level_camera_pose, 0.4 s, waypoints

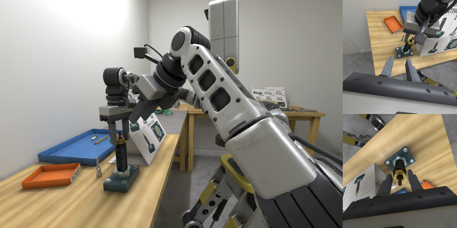R -179 198 530, 0 100 0, -51 0 -86, 42. L -82 92 407, -57 73 37, 55 0 84, 32. Base. Camera 364, 0 20 98, 100 0 0
R455550383500600500449500414042 L479523352443573537555500584032 B500500500

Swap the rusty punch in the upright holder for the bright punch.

R455550383500600500411500454008 B499500500
